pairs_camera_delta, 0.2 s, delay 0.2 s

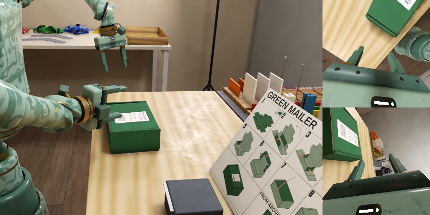R -119 -15 900, 61 -15 78, 21 -92 -34, 70. L -180 -162 1242, 16 94 30, -84 29 -46, 70. Base. Camera 542, 4 -92 -39

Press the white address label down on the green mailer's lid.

done
